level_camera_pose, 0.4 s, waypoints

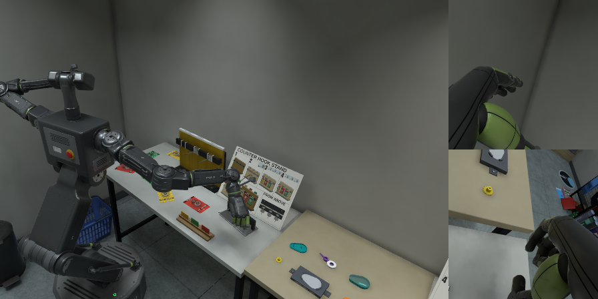R 123 938 1045, 0 100 0, 39 0 -92, 22, tips 17 21 107, 17 72 108, 6 44 74, -10 40 66, -22 39 59. L -780 555 1822, 56 51 66, 56 35 -75, 96, tips 15 12 123, 21 -106 124, 4 -106 125, -13 -107 122, -28 -104 102. Base. Camera 1829, 2 47 88, 100 -5 0
R531734511500600500539500408022t500500500i500500500m500500500r500500500l500500500 L305639706556551566556535425096t500500500i500500500m500500500r500500500l500500500 B500500500

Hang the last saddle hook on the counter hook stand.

R530734512500600500539500408022t500501499r500500499 B490530581
